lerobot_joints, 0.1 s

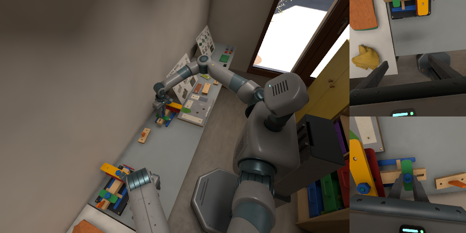R joints 94 35 -111 87 -85 71 68, 672 -235 92, 0 0 -100, 31 95 0, 29. L joints -20 121 22 128 113 -72 45, 430 393 298, 0 0 -100, 0 -100 0, 128. Torso joints 687. Base. Camera 273 511 1052, 24 -60 -76, -93 -36 0
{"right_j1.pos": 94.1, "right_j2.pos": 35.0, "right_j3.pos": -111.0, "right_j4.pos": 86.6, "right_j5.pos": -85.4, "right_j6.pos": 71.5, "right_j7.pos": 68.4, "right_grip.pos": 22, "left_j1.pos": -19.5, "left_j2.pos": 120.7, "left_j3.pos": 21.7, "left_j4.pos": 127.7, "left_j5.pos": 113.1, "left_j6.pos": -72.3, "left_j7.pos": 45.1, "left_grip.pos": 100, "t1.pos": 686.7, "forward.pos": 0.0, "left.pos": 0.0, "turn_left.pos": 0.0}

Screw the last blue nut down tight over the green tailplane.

{"right_j1.pos": 94.8, "right_j2.pos": 34.8, "right_j3.pos": -112.3, "right_j4.pos": 86.6, "right_j5.pos": -84.6, "right_j6.pos": 70.7, "right_j7.pos": 105.8, "right_grip.pos": 1, "left_j1.pos": -19.4, "left_j2.pos": 120.7, "left_j3.pos": 21.7, "left_j4.pos": 127.6, "left_j5.pos": 113.2, "left_j6.pos": -72.4, "left_j7.pos": 45.1, "left_grip.pos": 100, "t1.pos": 685.8, "forward.pos": 0.0, "left.pos": 0.1, "turn_left.pos": 0.0}
